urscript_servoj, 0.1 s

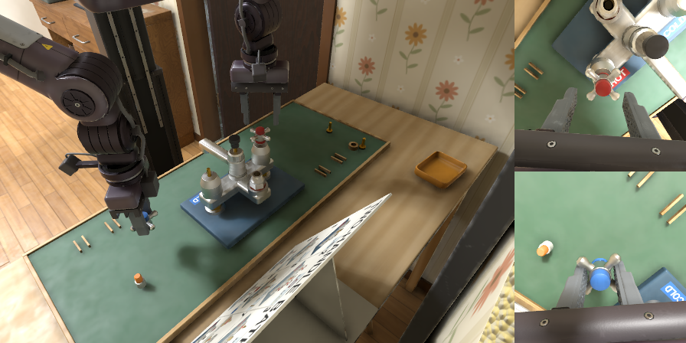R joints 89 40 -123 93 -56 -3 87, 465 -224 96, 0 0 -100, -82 57 0, 30. L joints 95 25 -112 101 -69 1 -59, 448 82 192, 0 0 -100, -69 -72 0, 53. Torso joints 836. Base. Camera 934 -298 580, -60 45 -66, 62 78 -4
servoj([1.5559, 0.6997, -2.1548, 1.6317, -0.9778, -0.0490, 1.5243]) # right
rq_move(185) # right
servoj([1.6658, 0.4370, -1.9564, 1.7544, -1.2114, 0.0179, -1.0330]) # left
rq_move(133) # left
set_torso([0.836])
set_base([0.000, 0.000, 0.0000])

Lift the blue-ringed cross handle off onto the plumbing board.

servoj([1.4767, 0.7256, -2.1347, 1.5654, -0.9430, -0.0693, 1.4237]) # right
rq_move(255) # right
servoj([1.6413, 0.4239, -1.9494, 1.7349, -1.2121, 0.0029, -0.9417]) # left
set_torso([0.838])
set_base([0.000, 0.000, -0.0003])
